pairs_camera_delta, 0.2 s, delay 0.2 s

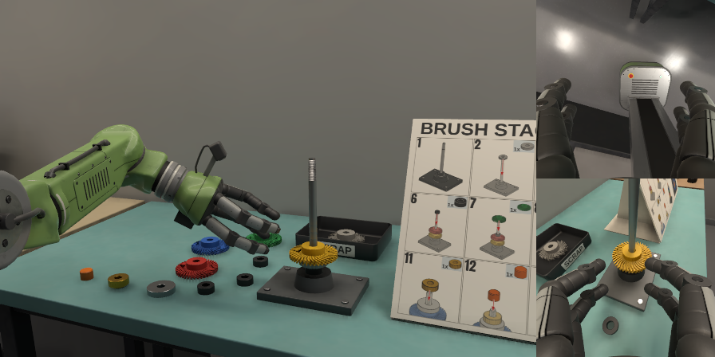R -3 81 789, 88 46 9, -2 23 -97, 46, tips 18 -31 147, 18 31 146, -18 32 147, -18 -32 147. L -657 64 683, 4 97 23, 99 -1 -11, 126, tips 18 74 147, 18 -74 147, -18 -74 147, -18 74 147. Base. Camera 360, -4 -97 -23

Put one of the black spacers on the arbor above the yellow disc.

R: position x=-39 y=+34 z=+37 rotation rx=+0.0 ry=+0.1 rz=+0.1 grip=-11 thumb thumb_x=+0 thumb_y=+7 thumb_z=-1 index index_x=+0 index_y=-8 index_z=-1 middle middle_x=+0 middle_y=-9 middle_z=-2 ring ring_x=+0 ring_y=+10 ring_z=-2 | L: position x=+0 y=+0 z=+1 rotation rx=-0.1 ry=+0.0 rz=+0.0 | base forward=+0 left=+0 turn_left=+0.0
